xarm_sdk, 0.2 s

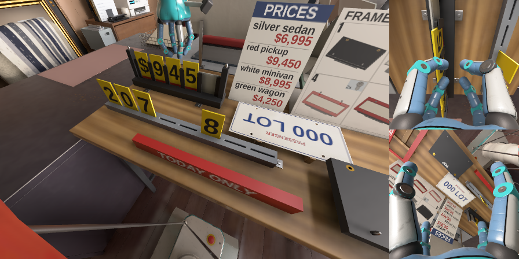R 329 -300 496, 0 0 -100, 0 100 0, 126, tips 0 -73 123, 72 0 123, 0 72 123, -72 0 123. L 519 254 173, 1 -1 -100, -70 -71 0, 28, tips 0 21 123, 21 0 123, 0 -21 123, -21 0 123. Base. Head 24 50. Camera 147 31 322, 59 26 -77, 41 -91 0
right.set_servo_cartesian([329.1, -299.8, 495.6, 180.0, -0.1, -180.0])
right.set_gripper_position(850)
right.move_thumb(0.0, -72.6, 123.2)
right.move_index(72.4, 0.0, 123.3)
right.move_middle(0.0, 72.4, 123.3)
right.move_ring(-72.4, 0.0, 123.3)
left.set_servo_cartesian([519.4, 254.0, 172.6, -180.0, -0.5, -44.4])
left.set_gripper_position(191)
left.move_thumb(0.0, 20.9, 123.1)
left.move_index(20.6, 0.0, 123.1)
left.move_middle(0.0, -20.8, 122.9)
left.move_ring(-20.9, 0.0, 122.8)
base.move(0.0, 0.0, 0.0)
head.move(24.0, 50.0)

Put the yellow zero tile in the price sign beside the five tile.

right.set_servo_cartesian([329.1, -299.7, 495.5, 180.0, 0.0, -180.0])
left.set_servo_cartesian([477.4, 288.6, 169.3, -180.2, -0.3, -44.4])
left.set_gripper_position(196)
left.move_thumb(0.0, 21.4, 123.0)
left.move_index(20.5, 0.0, 123.0)
left.move_middle(0.0, -21.3, 122.8)
left.move_ring(-20.6, 0.0, 122.6)
base.move(0.1, 0.0, 0.0)
